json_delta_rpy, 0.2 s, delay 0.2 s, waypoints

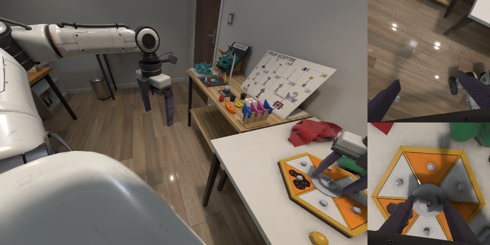R 606 -155 49, 0 0 -100, -11 -99 0, 66. L 377 420 152, 0 0 -100, 0 -100 0, 128. Base. Camera 133 57 468, 56 52 -64, 68 -74 0

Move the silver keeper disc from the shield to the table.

{"right": {"position": {"x": 0.0, "y": 0.0, "z": -6.0}, "grip": 0.20}, "left": {"position": {"x": -0.9, "y": 1.0, "z": 0.3}}, "base": {"forward": -0.1, "left": 0.0, "turn_left": 0.0}}
